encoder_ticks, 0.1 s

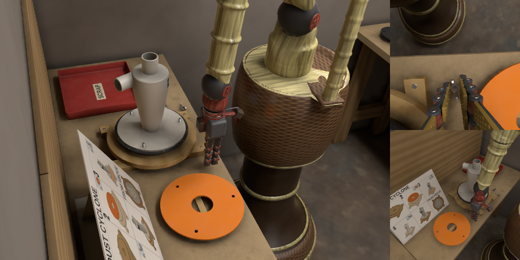R joints -33 20 31 120 1 8 26, 353 207 47, 0 0 -100, -10 100 0, 15. Torso joints 261. Camera 672 1126 992, -21 -73 -65, -97 24 5
1678,2277,2405,3415,2056,2141,2346,15,261

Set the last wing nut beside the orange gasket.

1679,2300,2421,3401,2070,2113,2332,0,261
